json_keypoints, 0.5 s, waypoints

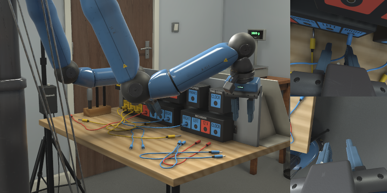R 463 -459 212, 23 12 -97, 48 -88 0, 34. L 624 202 79, 53 6 -85, 11 -99 0, 31. Base. Camera -463 -1266 500, 56 81 -19, 82 -57 0
{"right": {"points": [435.8, -473.4, 327.7, 450.2, -435.3, 211.7, 475.9, -482.6, 211.8]}, "left": {"points": [560.7, 194.9, 180.8, 626.8, 176.9, 79.0, 621.1, 227.1, 79.0]}, "base": [0.0, 0.0, 0.000]}

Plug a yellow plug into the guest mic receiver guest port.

{"right": {"points": [436.3, -472.8, 327.7, 450.8, -434.8, 211.6, 476.4, -482.2, 211.8]}, "left": {"points": [562.8, 260.1, 181.3, 608.2, 243.9, 68.5, 597.9, 293.4, 68.6]}}
